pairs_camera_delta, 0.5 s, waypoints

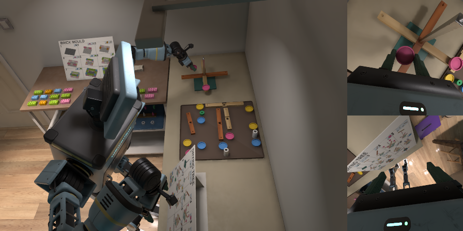R -54 302 908, 13 65 75, -39 73 -56, 110. L 130 -328 1783, 56 40 73, 34 68 -64, 47. Base. Camera 1274, -12 -65 -75

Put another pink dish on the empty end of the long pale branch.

R: position x=+0 y=+1 z=+0 rotation rx=+0.0 ry=-0.1 rz=+0.1 | L: position x=+40 y=-58 z=+56 rotation rx=-1.6 ry=-14.4 rz=-16.2 grip=-8
